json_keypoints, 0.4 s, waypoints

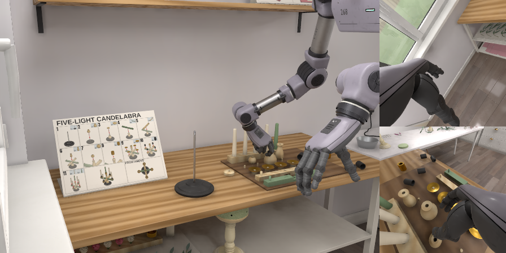R 135 -521 86, -17 -51 -85, -68 69 -27, 47, tips 15 16 124, 23 78 125, 5 78 125, -11 40 66, -27 38 60. L 317 326 303, -15 17 -97, -99 4 16, 96, tips 15 12 123, 26 -105 124, 5 -106 125, -16 -106 122, -40 -102 103. Base. Camera 735 995 618, -17 -95 -26, -98 17 0
{"right": {"points": [155.8, -460.8, 187.6, 157.6, -544.5, 95.3, 112.2, -498.4, 77.1], "thumb": [15.3, 15.9, 124.4], "index": [23.3, 78.0, 125.0], "middle": [5.0, 78.1, 124.9], "ring": [-11.3, 39.7, 65.9], "little": [-27.0, 37.6, 59.7]}, "left": {"points": [335.1, 305.9, 420.5, 260.1, 328.1, 312.6, 374.5, 323.5, 294.4], "thumb": [15.0, 12.0, 123.1], "index": [25.9, -105.4, 124.4], "middle": [5.0, -106.2, 125.3], "ring": [-16.1, -106.3, 121.7], "little": [-39.7, -102.0, 103.2]}, "base": [0.0, 0.0, 0.000]}

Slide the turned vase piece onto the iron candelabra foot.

{"right": {"points": [116.8, -483.6, 202.8, 136.2, -554.2, 97.0, 55.8, -509.0, 92.5], "thumb": [15.3, 2.8, 124.4], "index": [24.7, 90.6, 125.0], "middle": [5.0, 90.6, 124.9], "ring": [-11.5, 39.7, 66.0], "little": [-27.2, 37.1, 59.7]}, "left": {"points": [335.3, 305.9, 420.5, 260.2, 328.2, 312.6, 374.7, 323.5, 294.4]}, "base": [0.2, 0.1, 0.000]}
